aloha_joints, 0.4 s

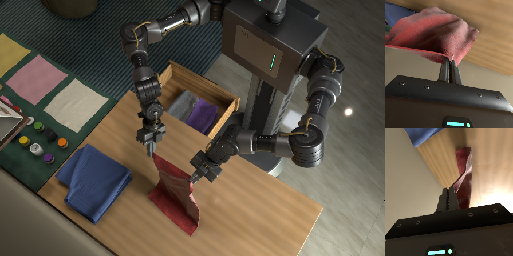R joints 95 21 -94 86 -63 -12 65, 670 -86 1139, 44 26 -86, -90 9 -43, 3. L joints 107 23 -115 100 -50 -13 -10, 642 114 1139, 49 -22 -84, -1 97 -25, 4. Torso joints 876. Base. Camera 971 446 2482, -33 -32 -89, -66 75 -3
[1.874, 0.397, -1.999, 1.744, -0.874, -0.232, -0.173, 0.04, 1.659, 0.363, -1.633, 1.500, -1.100, -0.215, 1.138, 0.03, 0.876, 0.000, 0.000, 0.000]

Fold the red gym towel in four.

[1.830, 0.406, -2.025, 1.877, -0.858, -0.324, -0.081, 0.03, 1.609, 0.420, -1.654, 1.659, -1.093, -0.262, 1.244, 0.00, 0.877, 0.000, 0.000, 0.001]
